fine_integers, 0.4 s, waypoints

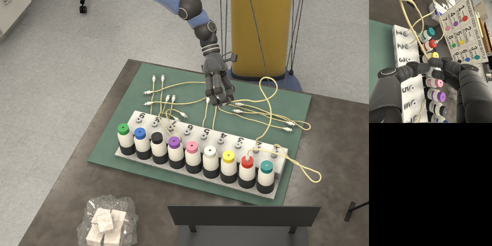R 964 -124 248, 74 29 -61, 67 -40 62, 0, tips 0 -13 159, 15 4 159, -15 13 161. Base. Camera 2120 -38 1548, -63 -13 -77, -10 99 -8
96366,-12422,24760,21079,15720,12457,0,0,-1292,15886,1517,438,15892,-1517,1280,16077,0,0,0

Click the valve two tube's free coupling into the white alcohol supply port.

99796,-14691,24503,22519,10779,16302,0,0,76,15044,1517,-407,15411,-1517,-39,15419,-1,5,1
